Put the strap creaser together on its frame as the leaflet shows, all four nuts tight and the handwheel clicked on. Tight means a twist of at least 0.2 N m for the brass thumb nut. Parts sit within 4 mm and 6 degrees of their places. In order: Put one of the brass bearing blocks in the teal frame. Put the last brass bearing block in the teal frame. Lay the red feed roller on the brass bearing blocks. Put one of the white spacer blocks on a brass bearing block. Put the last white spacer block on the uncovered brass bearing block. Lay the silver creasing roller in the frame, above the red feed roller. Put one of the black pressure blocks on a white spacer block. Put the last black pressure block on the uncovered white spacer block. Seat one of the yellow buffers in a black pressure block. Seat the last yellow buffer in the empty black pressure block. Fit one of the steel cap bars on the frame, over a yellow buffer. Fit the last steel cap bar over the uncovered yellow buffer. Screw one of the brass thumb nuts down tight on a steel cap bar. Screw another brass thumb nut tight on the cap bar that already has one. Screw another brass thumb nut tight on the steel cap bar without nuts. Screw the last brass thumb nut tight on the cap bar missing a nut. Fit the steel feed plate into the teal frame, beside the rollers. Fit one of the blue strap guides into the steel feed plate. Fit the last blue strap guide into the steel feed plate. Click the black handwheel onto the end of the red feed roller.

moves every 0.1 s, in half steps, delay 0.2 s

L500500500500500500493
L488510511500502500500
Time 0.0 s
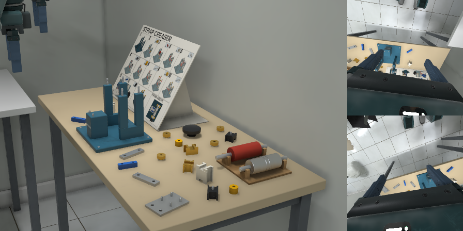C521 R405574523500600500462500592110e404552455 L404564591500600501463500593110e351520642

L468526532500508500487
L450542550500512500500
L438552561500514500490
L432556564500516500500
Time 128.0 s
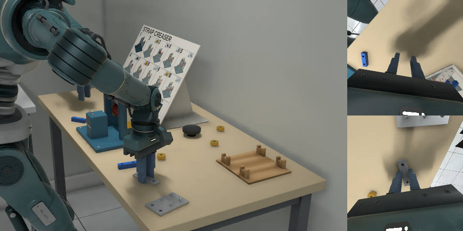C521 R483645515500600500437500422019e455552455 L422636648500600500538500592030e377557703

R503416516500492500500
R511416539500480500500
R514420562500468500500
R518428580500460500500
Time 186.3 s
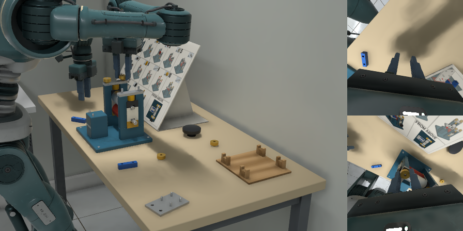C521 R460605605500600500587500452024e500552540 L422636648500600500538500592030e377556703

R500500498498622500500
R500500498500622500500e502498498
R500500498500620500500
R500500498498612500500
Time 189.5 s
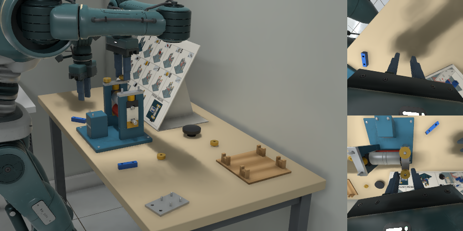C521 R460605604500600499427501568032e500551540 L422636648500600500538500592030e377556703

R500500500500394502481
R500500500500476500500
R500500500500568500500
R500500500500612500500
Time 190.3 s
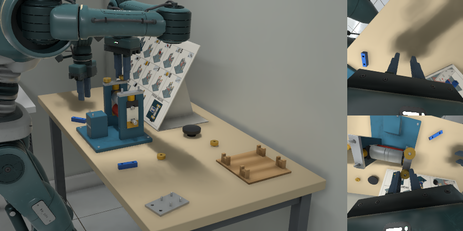C521 R460605604500600500436500577022e500551540 L422636648500600500538500592030e377556703

R502500500498622500500
R502500500498620500500
R502500500498622500500
R502500500498622500500
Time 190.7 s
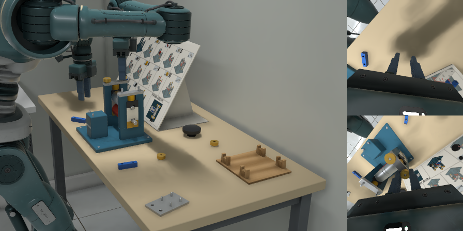C521 R460605605499600500519500598022e500552540 L422636648500600500538500592030e377557703

R502500498498620498500e502496498
R502500498498620500500
R500500498498620500500
R500500498498620500500
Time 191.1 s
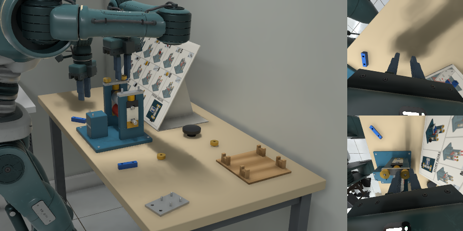C521 R460605605499600500582500557022e500552540 L422636648500600500538500592030e377556703

R500500498498620500500
R500500498498622500500e500498502
R500500498498622500500
R500500498498620500500
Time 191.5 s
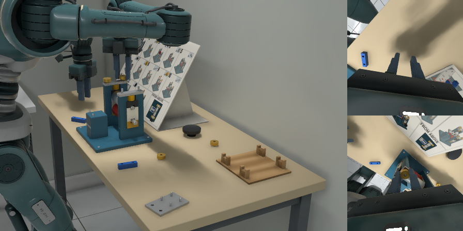C521 R460605605500600500592500462022e500552540 L422636648500600500538500592030e377556703

R500500498498620502500
R500500498498620502500
R500500498498620500500
R500500498498622500500
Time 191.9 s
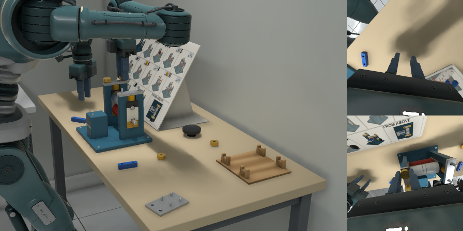C521 R460605605500600500530500405022e500553540 L422636648500600500538500592030e377557703

R500500498498612500500e502498498
R500500498498572500500
hold
hold
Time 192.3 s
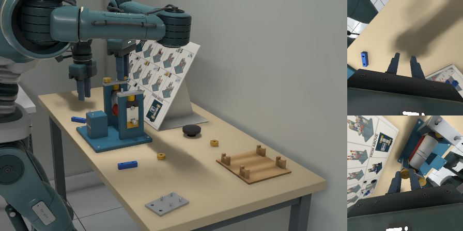C521 R460605605500600500460500408022e500554540 L422636648500600500538500592030e377557703

hold
R500500500498452500515
R500500500500402500510
R500500500500382502500
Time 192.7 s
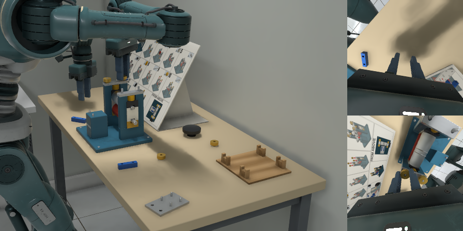C521 R460605604500600499467500405026e500553540 L422636648500600500538500592030e377557703

R500500500500378500500
R500500500500378500500
R500500500500378500500
R500500500500380500500
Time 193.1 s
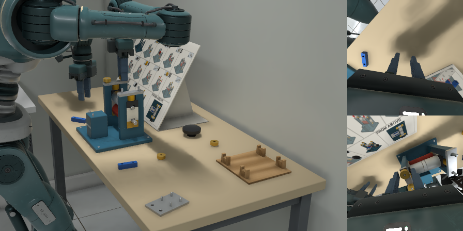C521 R460605604500600499542500409032e500553540 L422636648500600500538500592030e377557703

R500500500500380500500
R500500500500382500500
R500500500500380502500
R500500500500380502500
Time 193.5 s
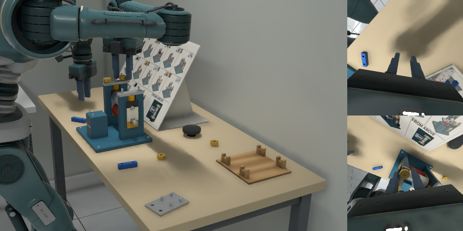C521 R460605604500600499599500486032e500552540 L422636648500600500538500592030e377557703

R500500500502380500500
R500500500502378500500
R500500500500378500500
R500500500500380500500
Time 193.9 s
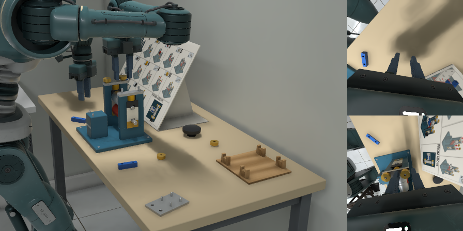C521 R460605604500600500581500559032e500552540 L422636648500600500538500592030e377557703

R500500500500380500500
R500500500500380500500
R500500500500380500500
R500500500500380500500
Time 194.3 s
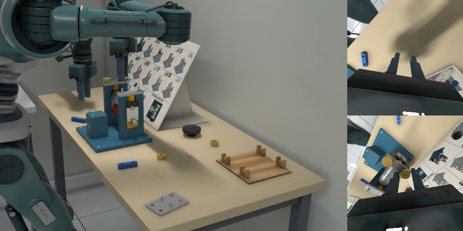C521 R460605604500600499506501600032e500552540 L422636648500600500538500592030e377557703

R500500500500378502500
R500500500500380502500
R500500500500380500500
R500500500500380500500
